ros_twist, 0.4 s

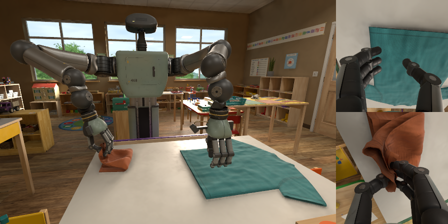R 461 -185 848, 3 28 -96, 10 95 29, 2, tips 0 -6 142, 23 3 143, 0 14 147, -23 4 144. L 653 216 881, -1 0 -100, -100 0 1, 43, tips 0 31 145, 23 -30 146, 0 -29 147, -23 -29 147. Base. Camera 1131 -38 1167, -96 18 -23, 18 98 0

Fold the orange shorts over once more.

right_twist: {linear: {x: -0.002, y: -0.016, z: -0.046}, angular: {x: 0.08, y: -0.02, z: -0.02}}
right_gripper: {position: 0.000}
right_thumb: {thumb_x: 0.000, thumb_y: 0.000, thumb_z: 0.000}
right_index: {index_x: 0.000, index_y: 0.000, index_z: 0.000}
right_middle: {middle_x: 0.000, middle_y: 0.000, middle_z: 0.000}
right_ring: {ring_x: 0.000, ring_y: 0.000, ring_z: 0.000}
left_twist: {linear: {x: 0.000, y: 0.000, z: 0.000}, angular: {x: 0.00, y: 0.00, z: 0.00}}
left_gripper: {position: 0.043}
left_thumb: {thumb_x: 0.000, thumb_y: 0.000, thumb_z: 0.000}
left_index: {index_x: 0.000, index_y: 0.000, index_z: 0.000}
left_middle: {middle_x: 0.000, middle_y: 0.000, middle_z: 0.000}
left_ring: {ring_x: 0.000, ring_y: 0.000, ring_z: 0.000}
cmd_vel: {linear: {x: 0.000, y: 0.000}, angular: {z: 0.000}}
